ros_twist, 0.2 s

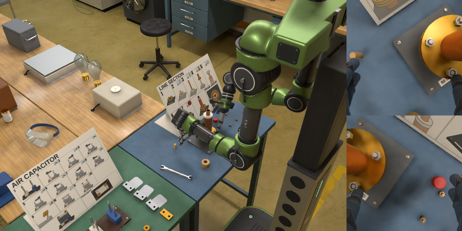R 422 -89 952, 23 20 -95, 65 -76 0, 126, tips 0 -72 147, 12 74 146, -12 74 147. L 422 97 952, 23 -21 -95, -65 -76 1, 126, tips 0 79 144, 12 -74 147, -12 -74 146. Base. Camera -354 1051 2200, 52 -54 -66, -74 -67 -4

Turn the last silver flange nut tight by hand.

right_twist: {linear: {x: 0.010, y: 0.024, z: 0.001}, angular: {x: 0.00, y: 0.00, z: 0.00}}
right_gripper: {position: 0.126}
right_thumb: {thumb_x: 0.000, thumb_y: -0.006, thumb_z: -0.002}
right_index: {index_x: 0.000, index_y: 0.000, index_z: 0.000}
right_middle: {middle_x: 0.000, middle_y: 0.000, middle_z: 0.000}
left_twist: {linear: {x: 0.007, y: 0.026, z: 0.002}, angular: {x: 0.00, y: 0.00, z: 0.00}}
left_gripper: {position: 0.125}
left_thumb: {thumb_x: 0.000, thumb_y: -0.008, thumb_z: 0.004}
left_index: {index_x: 0.000, index_y: 0.000, index_z: 0.000}
left_middle: {middle_x: 0.000, middle_y: 0.000, middle_z: 0.000}
cmd_vel: {linear: {x: -0.002, y: -0.001}, angular: {z: 0.00}}
